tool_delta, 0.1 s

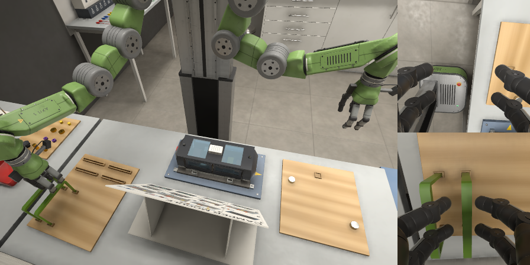R -546 640 368, 0 100 1, 95 0 -32, 26, tips 19 -21 147, 18 21 147, -18 21 147, -18 -21 147. L 498 576 559, 0 100 -1, -23 0 -97, 69, tips 18 43 147, 18 -42 146, -18 -42 147, -18 42 146. Base. Camera 776, -5 74 67, 100 6 0

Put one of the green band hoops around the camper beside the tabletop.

R499501505501499500501t500500500i500500500m500500500r500500500 L501500500500500500501t500500500i500500500m500500500r500500500 B500500500
